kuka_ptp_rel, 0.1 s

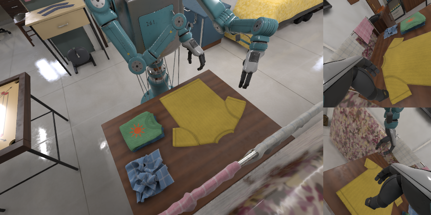R joints 34 -6 -66 114 -10 -110 53, 356 80 893, 0 -1 -100, 99 17 0, 56, tips 15 10 125, 21 82 126, 4 80 126. L joints 47 20 -20 81 51 -82 -32, 582 178 890, 0 0 -100, -62 78 0, 54, tips 15 -11 124, 21 -81 125, 4 -80 125. Torso joints 304. Base. Camera 859 -356 1430, -55 21 -81, 51 85 -12

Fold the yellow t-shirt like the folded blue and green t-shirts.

R: PTP_REL {A1 2.00, A2 -1.15, A3 -1.81, A4 -2.12, A5 1.45, A6 0.16, A7 2.26}
R: GRIP(48.6)
R: SET_thumb({thumb_x 0.0, thumb_y 1.2, thumb_z 0.0})
L: PTP_REL {A1 1.95, A2 -0.36, A3 -0.19, A4 -3.44, A5 1.43, A6 -0.07, A7 -3.49}
L: GRIP(47.5)
L: SET_thumb({thumb_x 0.0, thumb_y -1.2, thumb_z 0.0})
